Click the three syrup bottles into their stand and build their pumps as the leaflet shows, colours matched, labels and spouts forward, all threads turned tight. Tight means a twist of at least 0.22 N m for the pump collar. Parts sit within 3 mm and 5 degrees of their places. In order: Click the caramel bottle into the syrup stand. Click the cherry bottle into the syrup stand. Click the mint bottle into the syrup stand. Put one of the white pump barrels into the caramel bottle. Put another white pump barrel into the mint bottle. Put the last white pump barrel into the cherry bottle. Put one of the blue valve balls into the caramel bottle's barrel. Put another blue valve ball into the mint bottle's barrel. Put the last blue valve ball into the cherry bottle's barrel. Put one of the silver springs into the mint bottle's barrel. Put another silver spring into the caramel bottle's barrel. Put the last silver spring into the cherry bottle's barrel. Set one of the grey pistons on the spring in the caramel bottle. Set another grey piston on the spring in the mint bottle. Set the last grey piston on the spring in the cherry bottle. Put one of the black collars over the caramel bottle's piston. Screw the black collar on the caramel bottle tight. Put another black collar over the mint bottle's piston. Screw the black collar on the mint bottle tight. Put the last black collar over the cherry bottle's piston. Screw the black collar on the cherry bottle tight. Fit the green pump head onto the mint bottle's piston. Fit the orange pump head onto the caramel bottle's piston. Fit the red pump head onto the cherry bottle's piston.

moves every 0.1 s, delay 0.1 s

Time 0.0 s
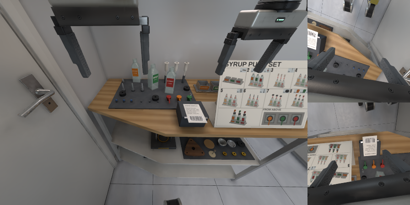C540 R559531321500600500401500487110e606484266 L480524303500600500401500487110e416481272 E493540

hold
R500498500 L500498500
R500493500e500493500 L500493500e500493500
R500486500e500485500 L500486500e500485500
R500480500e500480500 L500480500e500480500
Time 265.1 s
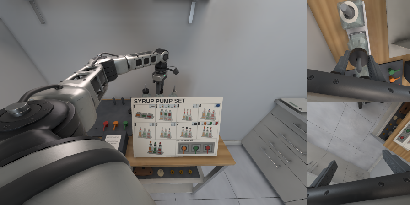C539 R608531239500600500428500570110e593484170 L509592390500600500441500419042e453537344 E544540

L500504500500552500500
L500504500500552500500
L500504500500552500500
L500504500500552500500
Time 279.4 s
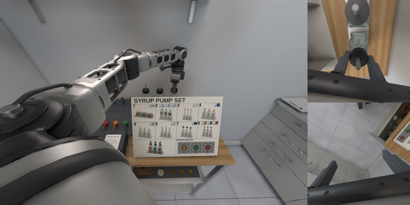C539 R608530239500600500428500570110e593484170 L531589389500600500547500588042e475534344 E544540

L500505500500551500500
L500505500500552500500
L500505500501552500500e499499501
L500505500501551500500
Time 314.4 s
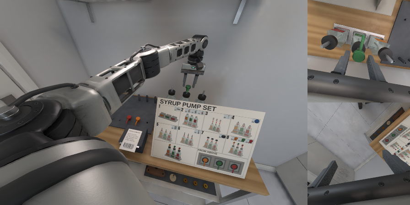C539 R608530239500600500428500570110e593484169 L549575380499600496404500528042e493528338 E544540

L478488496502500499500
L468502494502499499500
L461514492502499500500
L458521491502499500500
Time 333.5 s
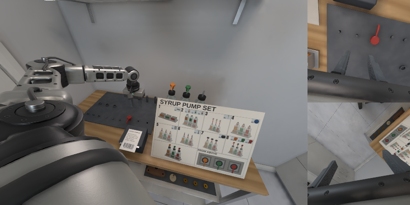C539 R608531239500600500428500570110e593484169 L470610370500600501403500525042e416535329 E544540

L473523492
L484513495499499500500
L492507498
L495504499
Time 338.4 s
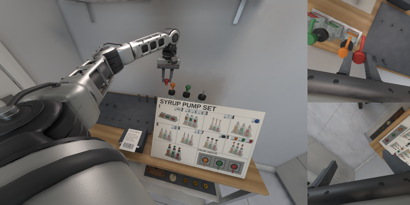C539 R608530239500600500428500570110e593484169 L523569386500600500400500506029e468528344 E544540

L520496506501498500500
L510499504
L506500502
L503500501
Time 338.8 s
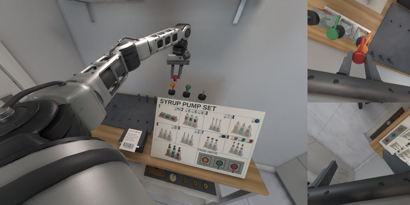C539 R608530239500600500428500570110e593484169 L531567388500600500400500504029e477525343 E544540

hold
hold
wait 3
L499501500
hold
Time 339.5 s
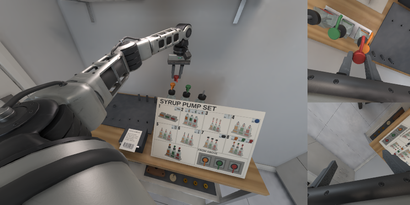C539 R608530239500600500428500570110e593484169 L531567389500600500400500504029e477525343 E544540

hold
hold
B500500495
B500500482
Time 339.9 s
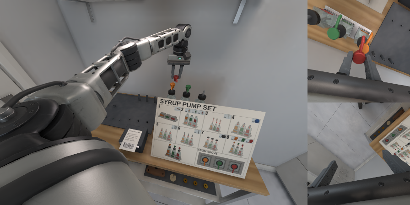C539 R608530239500600500428500570110e593484170 L531567389500600500400500504029e476526343 E544540

L501499500 B500500464
R501500498 L502499499 B500500450
B500500443
L501500499 B500500444
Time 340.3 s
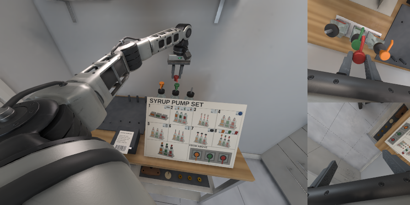C539 R608530239500600500428500570110e593484169 L531567388500600500400500504029e477525343 E544540

B500500452
B500500467
L499500501 B500500486
R499500502 L497500502
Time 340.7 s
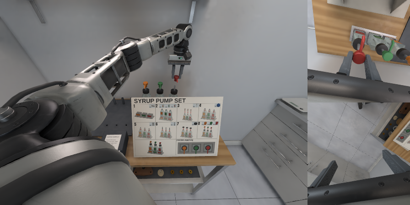C539 R608530239500600500428500570110e593484169 L531567388499600500400499504029e477525343 E544540

hold
L500500500
hold
hold
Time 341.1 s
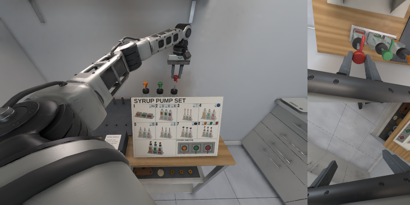C539 R608530239500600500428500570110e593484170 L531567389500600500400500504029e477525343 E544540

hold
L500505500
L501509500
L501509500
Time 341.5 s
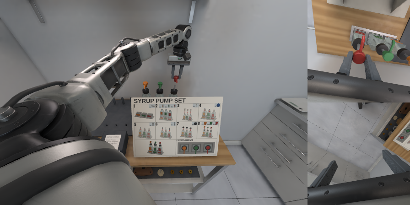C539 R608530239500600500428500570110e593484169 L531569389500600500400500504029e477527343 E544540

L500507500
L500505500
L500504500
hold
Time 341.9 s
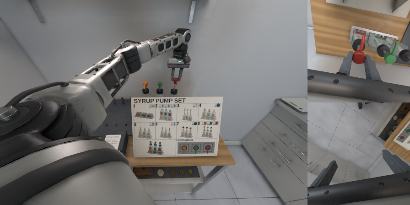C539 R608530239500600500428500570110e593484169 L531572389500600500400500504029e476528343 E544540

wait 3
L500501500
L500503500499501500500
L500507500498501500500
L500510500
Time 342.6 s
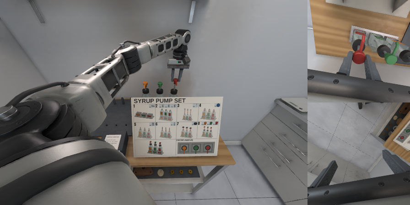C539 R608530239500600500428500570110e593484169 L531573389500600499400500505029e477529343 E544540

L500512500499500500500
L500511500498500500500
L500508500
L500506500
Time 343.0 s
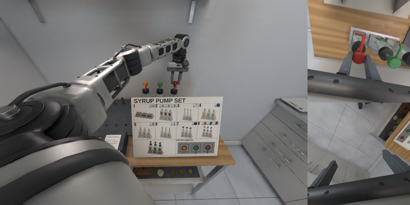C539 R608530239500600500428500570110e593484169 L531577389500600497400500505029e478531343 E544540

hold
hold
hold
L500501500500500500510
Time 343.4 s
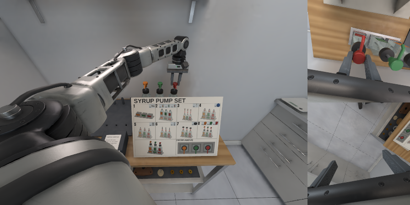C539 R608530239500600500428500570110e593484169 L531578389500600497400500505029e477531343 E544540

hold
L500500500500500500490
L500500500500500500492
L500500500500500500509
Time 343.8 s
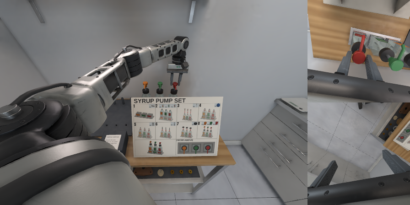C539 R608530239500600500428500570110e593484169 L531579389500600497400500505031e477531343 E544540

hold
hold
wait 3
L500499500502500500500
L500499500505500500500
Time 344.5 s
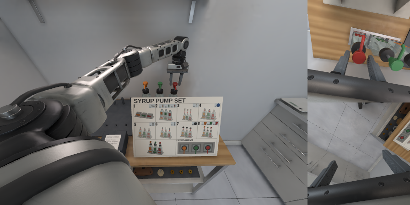C539 R608530239500600500428500570110e593484169 L531579389500600497400500505042e477531343 E544540

L500499501509500499500
L500500501512499499500
L500499500510499499500
L500499500506500500500
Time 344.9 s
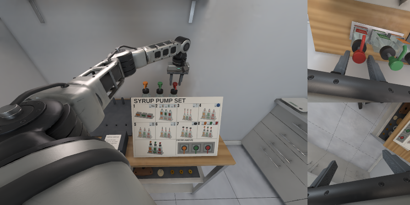C539 R608530239500600500428500570110e593484169 L531578389501599511400500504042e471532344 E544540

L501500500503500500500
hold
hold
L499499500500500500484
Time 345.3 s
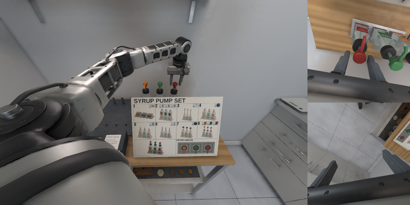C539 R608530239500600500428500570110e593484169 L532578389501599516400500504042e469532345 E544540

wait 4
L500500500500500500496
hold
hold
L500500501498500500500
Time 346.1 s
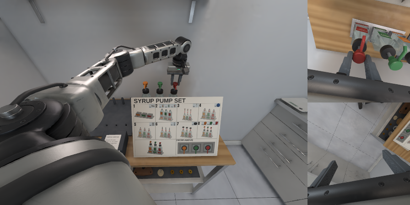C539 R608530239500600500428500570110e593484169 L531578389501599516400500504029e469532345 E544540

L500500501496500500500
L500500500493500500500
L501500500492500500500
L501500500495500500500
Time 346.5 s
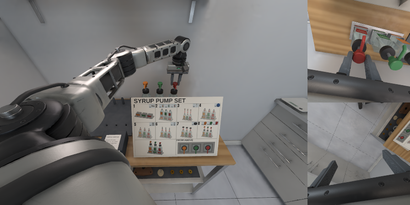C539 R608530239500600500428500570110e593484169 L531578389501600508400501504029e471532344 E544540

L500501500
hold
hold
hold
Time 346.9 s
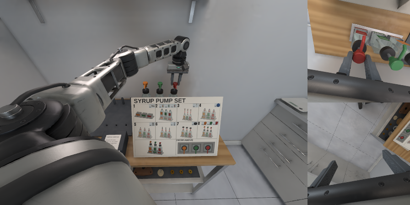C539 R608530239500600500428500570110e593484169 L531578389501600505400501504029e473532344 E544540

L500500500500500501510
hold
hold
hold
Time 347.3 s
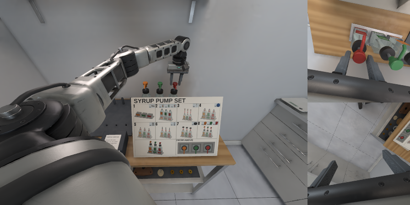C539 R608530239500600500428500570110e593484169 L531578389500600505400500504039e474531344 E544540

L500500500500500500503
hold
hold
hold
L500494500
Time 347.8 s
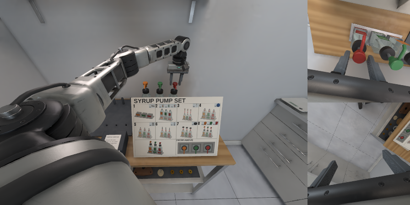C539 R608530239500600500428500570110e593484169 L531578389500600505400500504042e474531344 E544540

L500486499
L500475496
L501469491501500500492e495484499
L502469485502500499500
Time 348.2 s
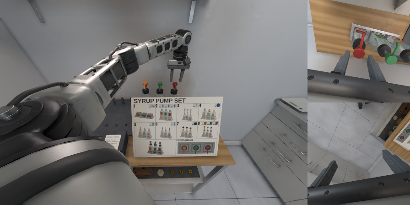C539 R608530239500600500428500570110e593484169 L532568387500600506400500504034e473527344 E544540

L503475481503500500500
L503484484
L502492489501500500500
L501497493501500500500
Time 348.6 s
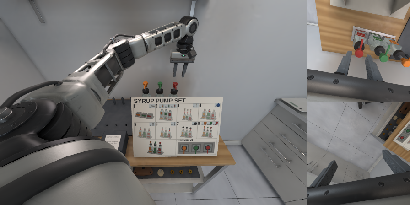C539 R608530239500600500428500570110e593484170 L533561381500600509400500504034e471524344 E544540

L500499496
hold
hold
hold
